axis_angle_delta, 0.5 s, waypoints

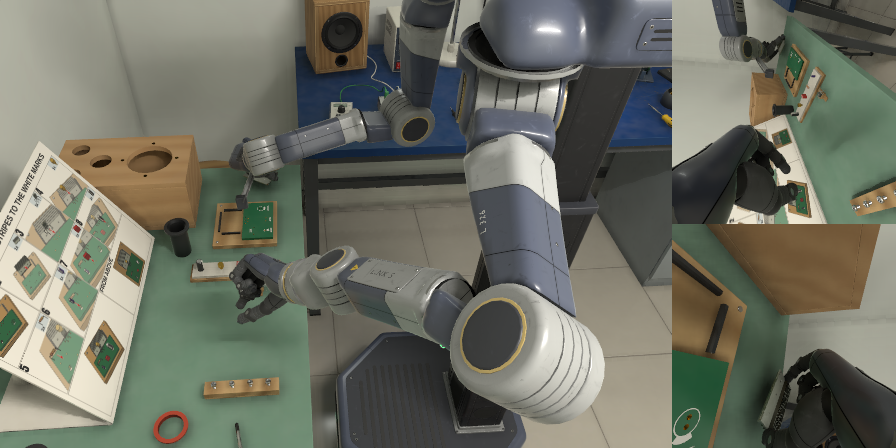R 424 -305 29, -35 -53 -77, 84 -54 -1, 42, tips 14 8 124, 15 85 125, 6 44 65, -10 41 57, -22 41 52. L 418 194 151, 67 13 -73, -18 98 1, 4, tips 15 -33 125, 16 -60 125, 6 -44 74, -10 -40 66, -21 -39 59. Base. Camera 309 741 855, -5 -72 -69, -100 6 1

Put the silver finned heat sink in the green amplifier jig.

right position: 0.6 2.5 3.0; rotation: 0.01 -0.01 1.00 24.8; gripper: 2.7; thumb: 0.2 2.1 -0.2; index: 0.2 -2.2 -0.2; middle: 0.0 0.2 -0.2; ring: -0.1 0.3 -0.2; little: 0.0 0.0 -0.1
left position: 0.0 0.0 0.0; rotation: -1.00 -0.04 0.02 0.4; gripper: 0.4; thumb: 0.1 0.1 0.0; index: -0.1 0.0 0.0; middle: 0.0 0.0 -0.1; ring: 0.0 0.0 0.1; little: 0.0 0.0 -0.1
base: 0.1 0.0 0.0
